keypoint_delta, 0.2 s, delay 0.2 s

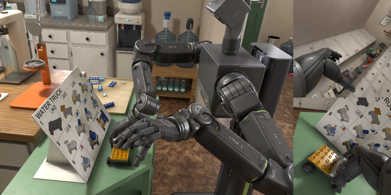R -74 639 802, 1 100 2, -100 0 4, 44, tips 13 0 104, 12 77 105, 5 37 61, -8 34 54, -17 33 48. L -22 353 413, -64 50 -58, 37 87 34, 81, tips 13 10 103, 18 -89 104, 3 -90 105, -11 -90 102, -24 -88 86. Base. Camera 690, 2 47 88, 100 -4 0

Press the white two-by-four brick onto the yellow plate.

R500500500505500500495500500t500497500i500505500m500500502r500500502l500500501 L500500500t500500500i500500500m500500500r500500500 B500500500
